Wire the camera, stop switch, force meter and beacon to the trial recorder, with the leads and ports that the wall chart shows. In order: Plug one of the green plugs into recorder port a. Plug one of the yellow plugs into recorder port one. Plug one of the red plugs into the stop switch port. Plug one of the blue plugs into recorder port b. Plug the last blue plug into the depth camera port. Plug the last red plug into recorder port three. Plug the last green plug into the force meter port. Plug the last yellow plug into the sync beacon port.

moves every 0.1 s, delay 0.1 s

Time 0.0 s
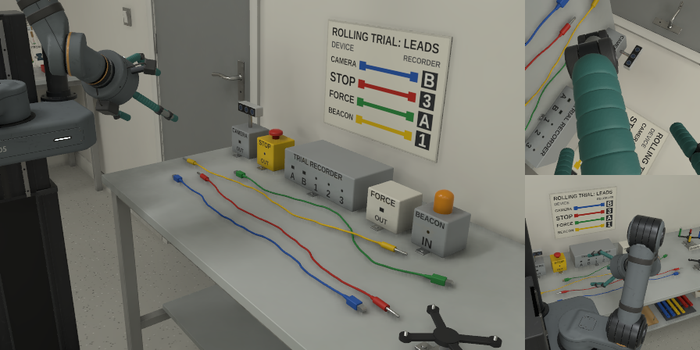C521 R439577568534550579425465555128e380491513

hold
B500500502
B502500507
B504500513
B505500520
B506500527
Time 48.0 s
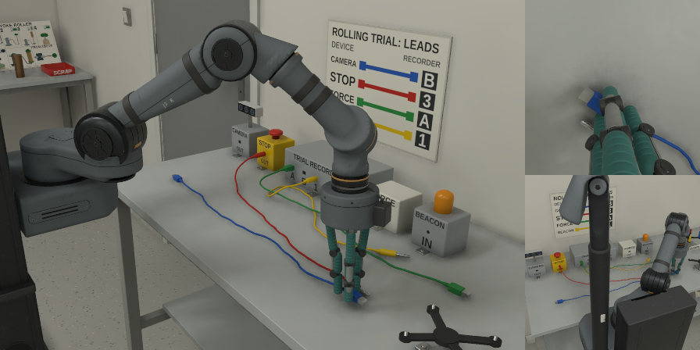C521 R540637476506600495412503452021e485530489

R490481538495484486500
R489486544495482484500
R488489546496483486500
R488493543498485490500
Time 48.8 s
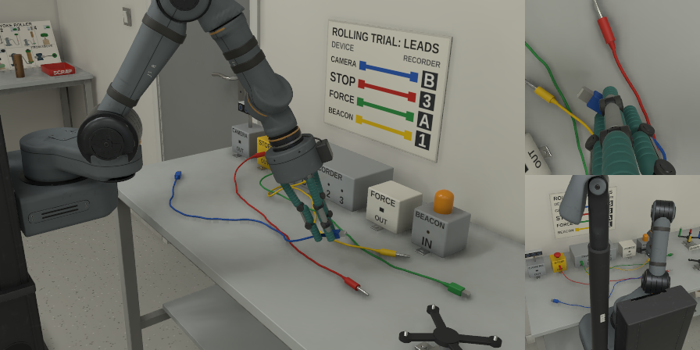C521 R533627508541591495443521420021e466513505

R483499554499483498500
R484500556499483501500
R486500556499483501500
R486500554499483501500
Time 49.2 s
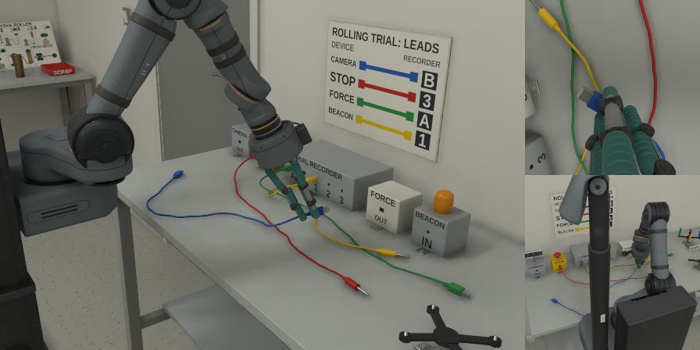C521 R526626531544590503465520408021e461513512

R485500554499483500500
R486501554499483500500
R487502555498482501500
R488503552498482503500
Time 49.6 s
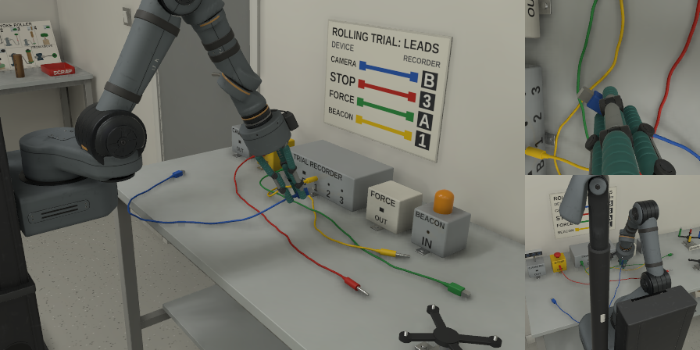C521 R518626557542590513493517402021e460512527

R491503543497485504500
R494502532496489504500
R494501527495490504500
R494502526495489505500
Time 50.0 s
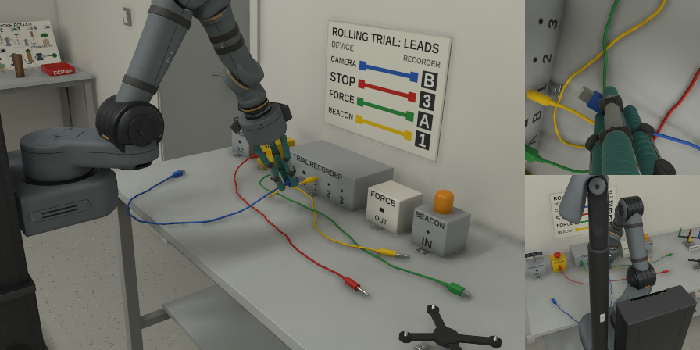C521 R514627575533593516512512402021e463512541

R495504530494486508500
R494506534492484512500
R495507531491483513500
R497507524492485512500
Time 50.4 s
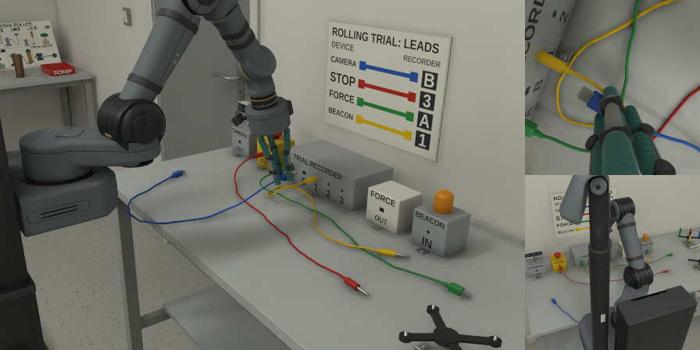C521 R512629588516598510531505405021e469518551

R501506515495490509500
R503505508497496505500
R503503503
R501501501
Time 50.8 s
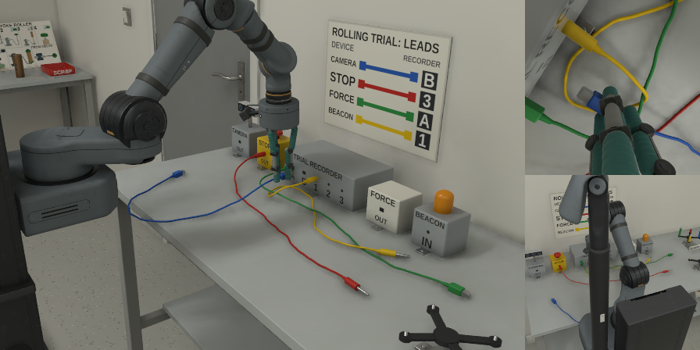C521 R512631594503600504542502409021e474524558

hold
hold
R506502506
R511504512500502500500
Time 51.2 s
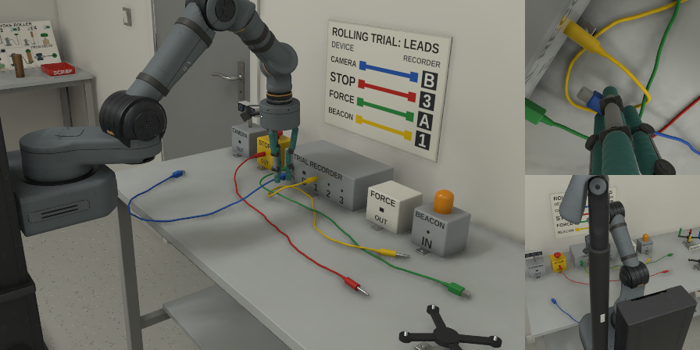C521 R512632594504600504542502409021e475525559

R513505515
R513503513
R511501509500501500500
R508500506
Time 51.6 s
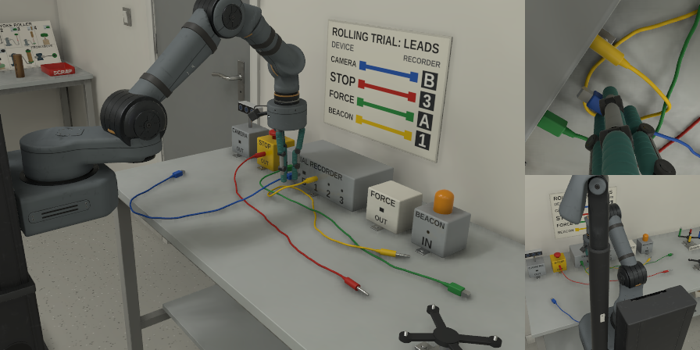C521 R518633600503600504540502409021e478530563

R507500504500500499500
R506500504
R505500504
R505500503
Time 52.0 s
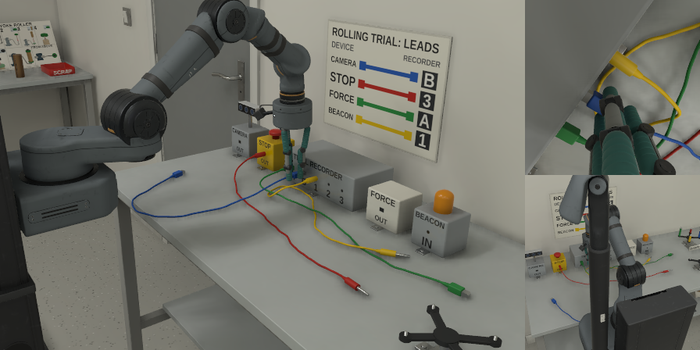C521 R520633602503600504540502408021e479532565

R504500502
hold
hold
R506500504501500499500
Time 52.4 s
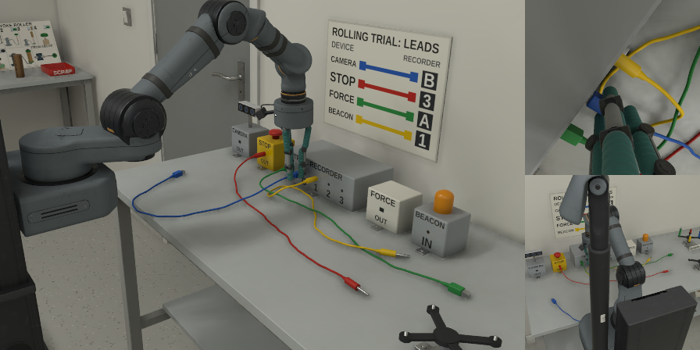C521 R521633602503600503540502408021e480532565

R508500505501500498500
R509500506
R510500507
R512501507502500498500
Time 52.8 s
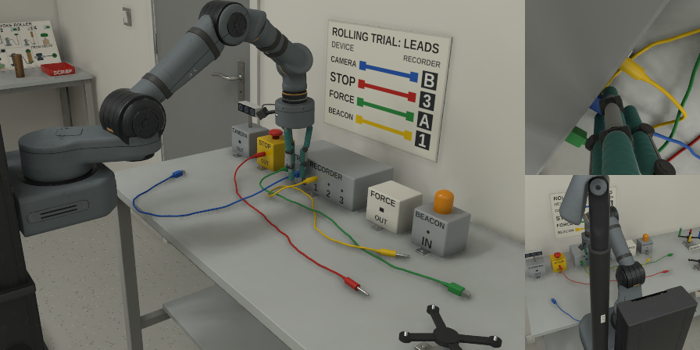C521 R522633604504600503540502408021e480534566

R510501506502500497500
hold
hold
R506500503501499499500
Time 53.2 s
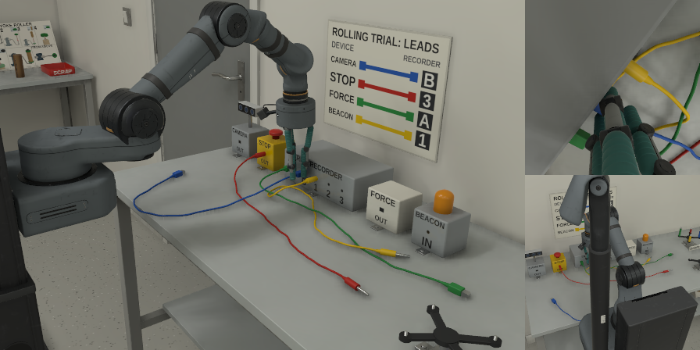C521 R522633604504600504540502408021e480534566

R503500501
R500500500500500500500
R498500498
hold
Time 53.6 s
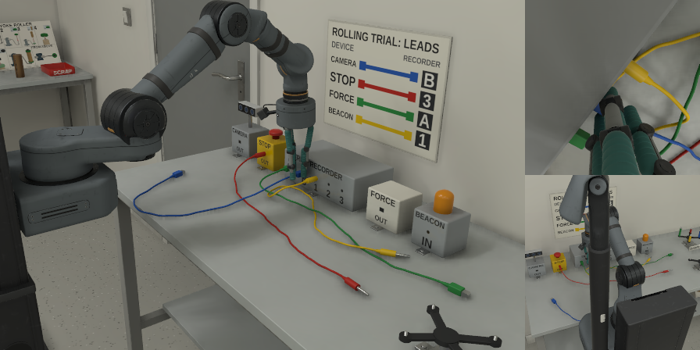C521 R522633604504600504540502408021e480533566

hold
R500500499499500501500
R501500500499500501511
hold
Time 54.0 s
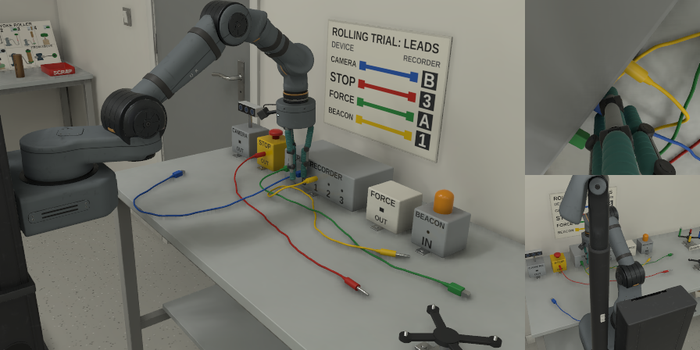C521 R522633604503600504540502408022e480533566

hold
hold
R500499500
R498494499
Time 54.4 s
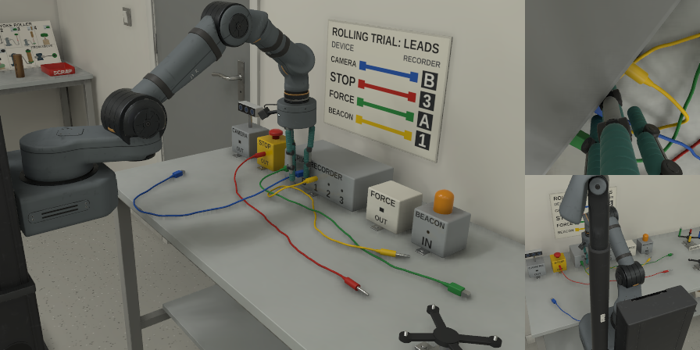C521 R523633604503600503540502408032e480533566

R495488498
R486481495502499497500
R476476493505497492500
R467478492508495487500
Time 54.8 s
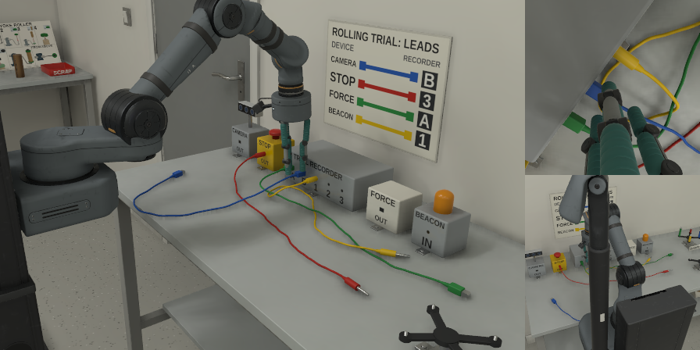C521 R517626602509599507542503409032e473524560

R461482493510494484503e455465463
R454487495510493486500
R448490496508492490500
R442492499504491494500
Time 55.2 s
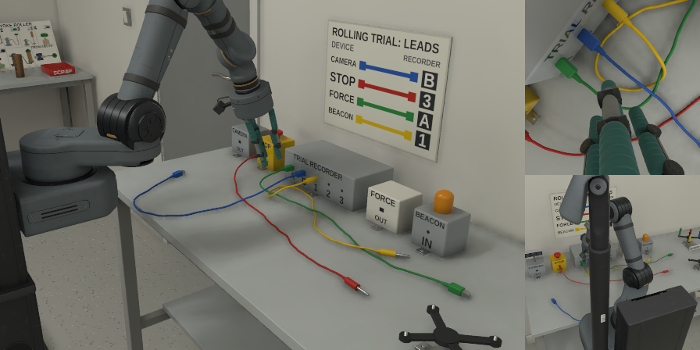C521 R501620599528594522551505414035e458512549

R437496501500490499500
R436500501496489504504
R440504500490489509500
R449508501486489512500
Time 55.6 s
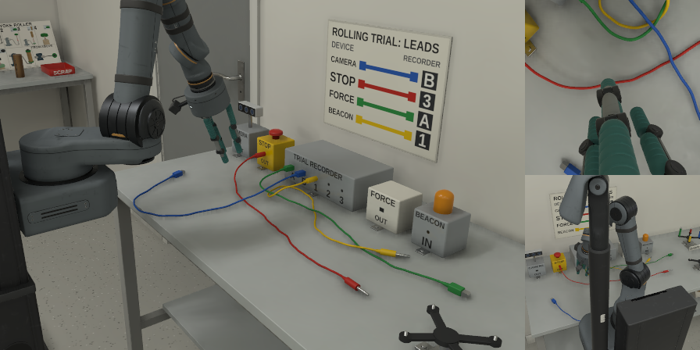C521 R472618599523594524565503424039e442506543

R462509502484491514500
R476509501485493513500
R487508500489495510500
R494506500494497506500
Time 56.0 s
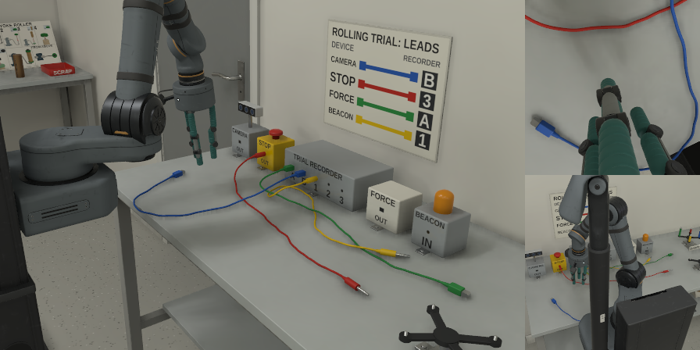C521 R460621599505600506573500432039e443508553

R498503500
R500501500500500501500
hold
hold
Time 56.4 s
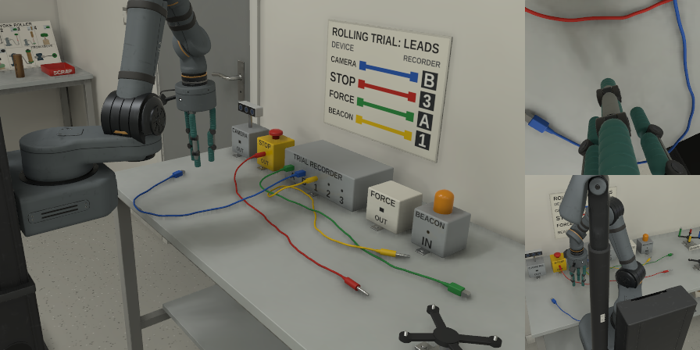C521 R459622599503600504574501432039e444509554

B500503501
B500514501
B500529500
B501543499
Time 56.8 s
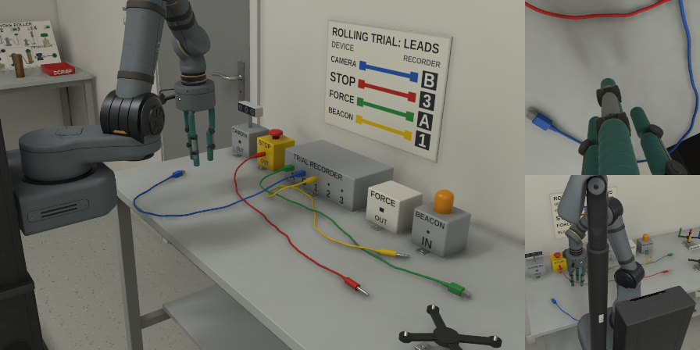C521 R456622604502600505574501432039e441509559

B501552500
B500555500
B500550500
B500541500
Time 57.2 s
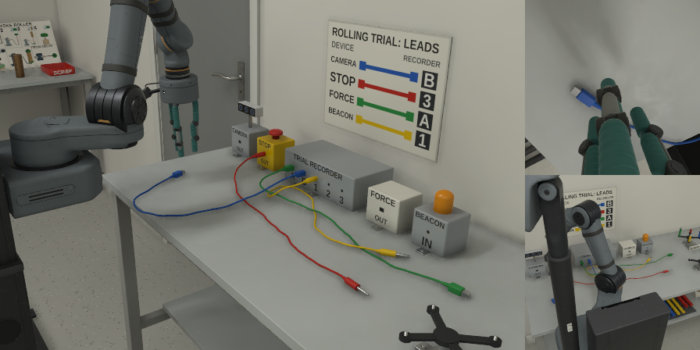C521 R443622623503600504574501432039e428509578

B500527500
B500511500
hold
hold
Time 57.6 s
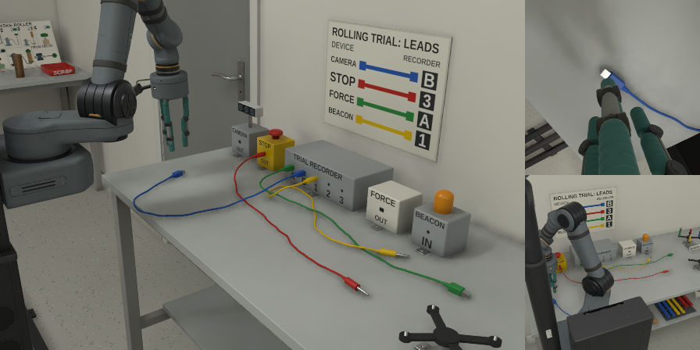C521 R438622629503600504574500432039e423509584

hold
hold
hold
hold
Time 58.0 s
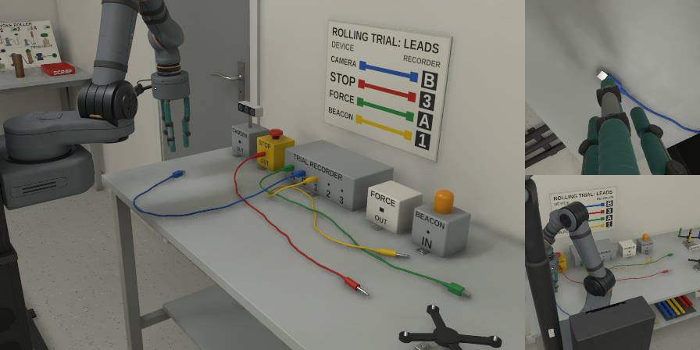C521 R439622628503600504574501432039e424509583

hold
R499509497
R497519495
R497524493500501500500
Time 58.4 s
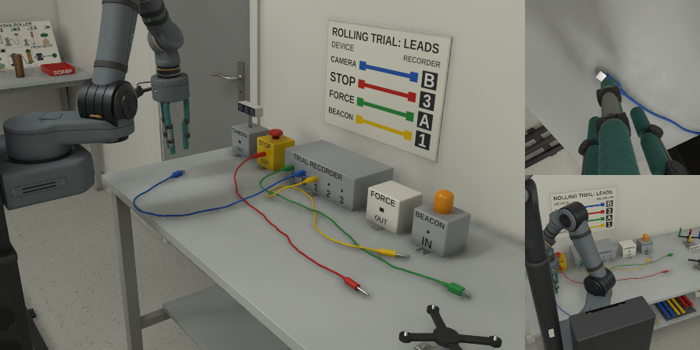C521 R438626627503600504574501432039e424510585

R497525493
R497525493
R498523495
R499520498
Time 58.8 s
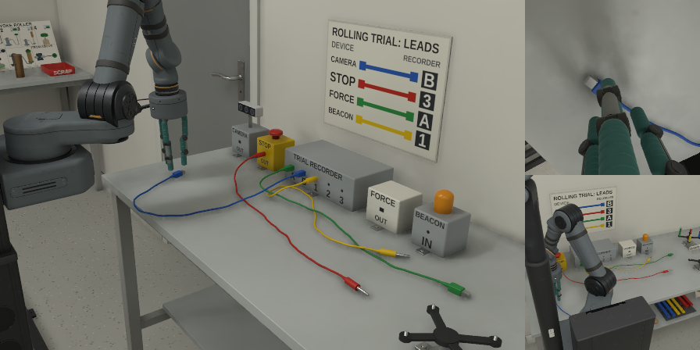C521 R437637625503600504573500432039e426513591

R500518499501500500493
R500513500
R500507500
R500503500
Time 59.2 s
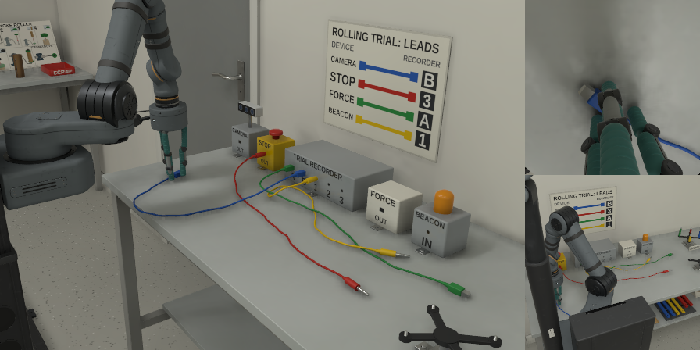C521 R437643625503600504573501432032e428517595

hold
hold
R500500500500500500479
hold
hold
